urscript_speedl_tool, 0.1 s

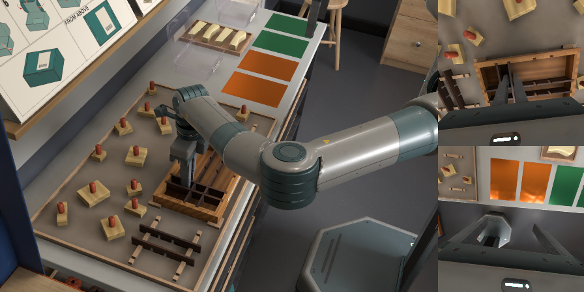R 358 692 1377, 0 100 0, 41 0 91, 128. L -8 917 885, 0 100 0, 35 0 94, 14. Base. Camera 953, 5 66 75, 100 -8 0

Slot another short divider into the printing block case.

speedl(in_tool([0.000, 0.000, 0.000, 0.00, 0.00, 0.00]), a=5) # right
rq_move(0) # right
speedl(in_tool([0.002, 0.007, -0.035, 0.00, 0.00, 0.00]), a=5) # left
rq_move(227) # left
set_base([0.000, 0.000, 0.00])
